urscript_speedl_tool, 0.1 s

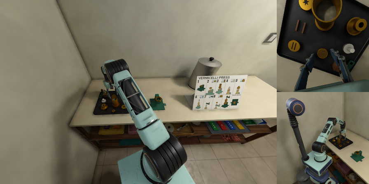R -249 664 628, 0 100 1, -76 0 -65, 64. Base. Head -22 45. Camera 1498, 0 71 71, 100 0 0

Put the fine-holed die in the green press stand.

speedl(in_tool([-0.002, 0.000, 0.017, 0.00, 0.00, 0.00]), a=5)
rq_move(138)
set_base([0.000, 0.000, 0.00])
set_head([0.00, 0.00])
